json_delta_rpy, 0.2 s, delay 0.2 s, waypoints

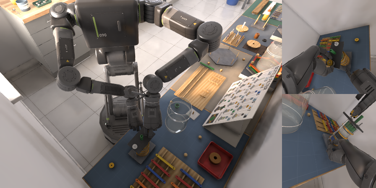R 437 107 11, 20 4 -98, 97 14 21, 0, tips 32 78 95, 29 110 122, 6 40 64, -10 37 59, -22 37 54. L 516 144 172, 0 -1 -100, -99 10 0, 24, tips 15 -28 124, 24 -67 125, 7 -67 126, -11 -43 56, -22 -42 51. Base. Camera 865 93 893, -61 4 -79, 9 100 -2

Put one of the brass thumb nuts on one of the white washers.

{"right": {"position": {"x": -2.0, "y": -1.7, "z": -5.2}, "rotation": {"roll": -0.6, "pitch": 1.6, "yaw": 0.1}, "thumb": {"thumb_x": 0.0, "thumb_y": 0.1, "thumb_z": -0.2}, "index": {"index_x": -0.1, "index_y": -9.7, "index_z": 2.9}, "middle": {"middle_x": 0.0, "middle_y": -0.3, "middle_z": 0.8}, "ring": {"ring_x": -0.1, "ring_y": 0.2, "ring_z": 0.0}, "little": {"little_x": 0.4, "little_y": 0.1, "little_z": 0.7}}, "left": {"position": {"x": 0.7, "y": 0.4, "z": -0.8}, "rotation": {"roll": 0.5, "pitch": -0.2, "yaw": 52.9}, "grip": 0.28, "thumb": {"thumb_x": 0.1, "thumb_y": 2.2, "thumb_z": -0.1}, "index": {"index_x": 0.0, "index_y": -0.7, "index_z": 0.0}, "middle": {"middle_x": 0.0, "middle_y": -0.8, "middle_z": -1.1}, "ring": {"ring_x": -0.2, "ring_y": -0.2, "ring_z": -0.2}, "little": {"little_x": 1.0, "little_y": 1.6, "little_z": 1.4}}, "base": {"forward": 0.9, "left": -0.3, "turn_left": 0.0}}
